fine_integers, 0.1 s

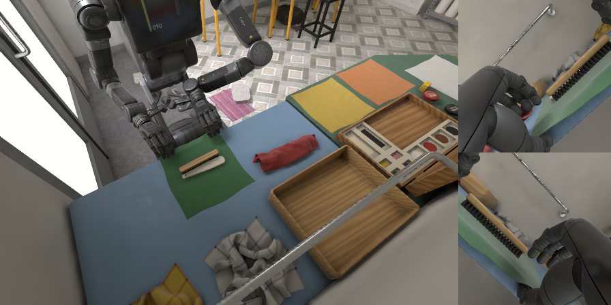R 421 -207 17, 77 0 -64, 63 21 75, 38, tips 15 20 125, 21 73 126, 4 73 125, -13 73 122, -27 75 109. L 423 -34 17, 76 0 -64, -63 21 -75, 40, tips 15 -18 125, 21 -73 125, 4 -74 125, -13 -73 122, -28 -75 110. Base. Camera 926 -244 663, -50 28 -82, 52 85 -2
42148,-20666,1661,14894,18445,6995,3835,1493,1955,12456,2120,7259,12560,385,7321,12547,-1251,7301,12191,-2719,7456,10913,42265,-3374,1726,-14970,18434,-6935,4029,1532,-1812,12475,2109,-7331,12546,416,-7351,12530,-1258,-7313,12155,-2782,-7531,10951,0,0,0

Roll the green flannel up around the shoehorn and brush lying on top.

41983,-20791,1513,14880,18438,7003,3100,1593,2755,12256,2120,6959,12460,385,7221,12447,-1251,6801,12191,-2719,7056,10913,42044,-3282,1488,-14966,18432,-6939,3296,1531,-2712,12275,2109,-7031,12445,416,-7251,12430,-1258,-6913,12155,-2782,-7131,10951,5,0,0
